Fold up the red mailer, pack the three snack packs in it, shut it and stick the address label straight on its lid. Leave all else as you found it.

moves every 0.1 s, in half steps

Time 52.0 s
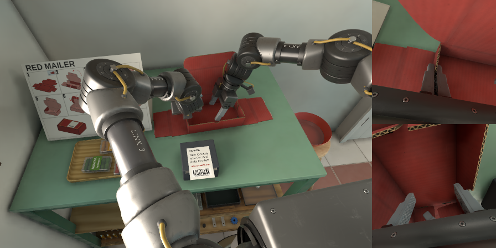C552 R521660391466594494519501402072e595580361 L491668398489582557599502516003e455575331

R555442517517454486495
R582476525522434482500
R597494530527424479495
R601502531528418477500e534446500
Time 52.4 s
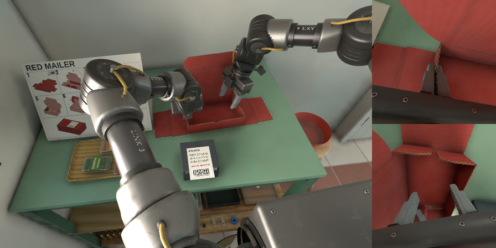C552 R536652395478598498556510418062e600568361 L491668398489582557599502516002e455575331

R603504534530416478495e536442499
R603504534530416476500e542448498
R601504533530418478495e556464503
R599504533530420478500e569484509
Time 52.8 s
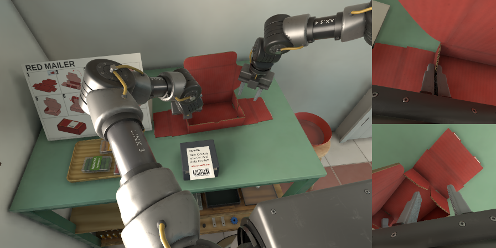C552 R556652401492599511593511466052e609558361 L491668398490582557599502516002e455575331

R595508532527424479495e571488507
R591522530523436480500e565498507
R584536526516454482495e560516508
R576556519509474486500e554546515
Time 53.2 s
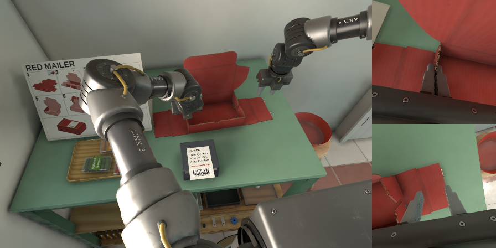C552 R575655406497597524599500510042e623557363 L491668398489582557599502516002e455575331

R566566516504488489495e546558514
R551558512503496490500e532554512
R535542509502500494495e525544508
R517522505e515528505
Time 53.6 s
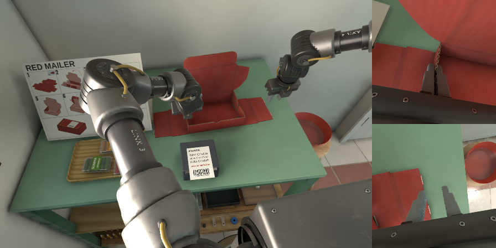C552 R586666408502596527599494516032e631568365 L491668398489582557599502516002e455575331

R505510504501500498495
R499502504
R497504501498500499495
hold
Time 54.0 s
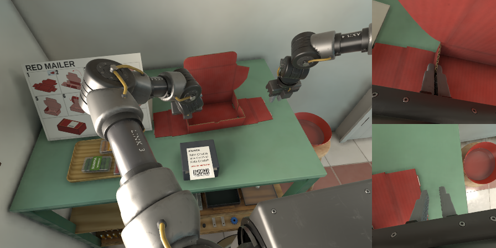C552 R586666408503596527598493516022e631569366 L491668398489582557599502516002e455575331

hold
R499502504
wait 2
R498504506500500500497
R498504508500500500497
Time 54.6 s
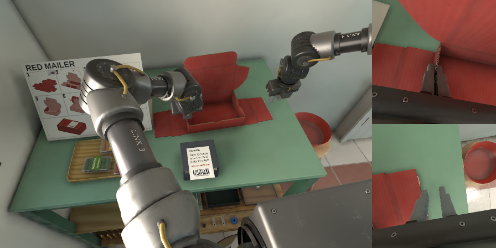C552 R586667408503596527599493515019e631569366 L491668398489582557599502516002e455575331

hold
hold
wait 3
R494522505
R489538507500498500500
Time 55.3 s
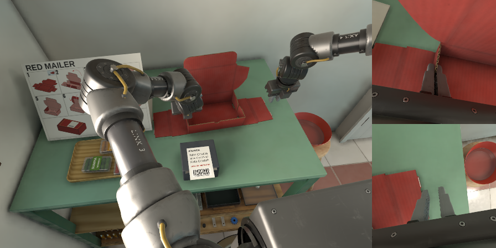C552 R586669409503596527599493516019e630570366 L491668398489582557599502516002e455575331

R489544507
R492530506
R493518502
R493508502
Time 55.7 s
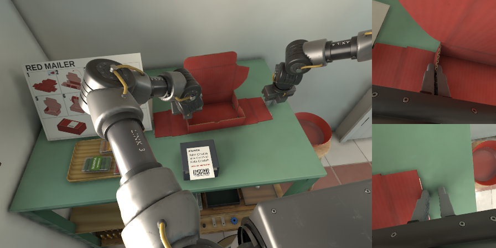C552 R584674409502596527598493516018e628575366 L491668398489582557599502516002e455575331

R489504501
R485504500
R487504500
R489502501499500502503
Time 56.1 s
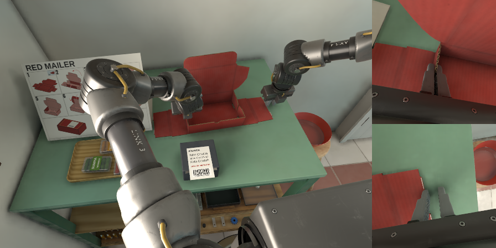C552 R583674409503596527598492516018e627575366 L491668398489582556599502516002e455575331

R489494501499498502503
R489484501499498502503
R485472502
R481468500
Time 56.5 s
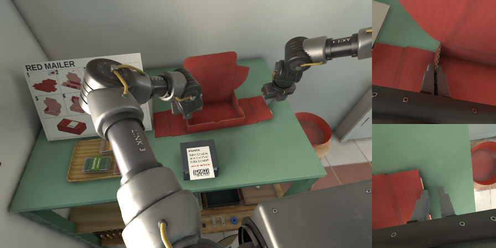C552 R583671409503596527598492516020e627573366 L491668398489582556599502516003e455575331

R475466499499500504500
R471468497498500506500
R465468498498498508500
R459470496498498508500
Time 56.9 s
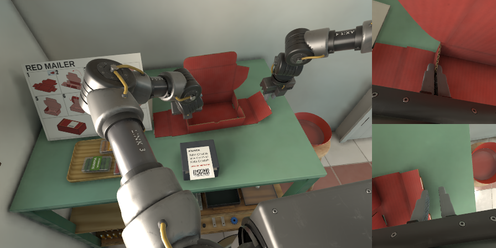C552 R579663408501596526598495517020e626569366 L491668398489582556599502516002e455575331

R451476495497500510500
R453484496498500512500
R481500500498500514500
R517516505498500514500
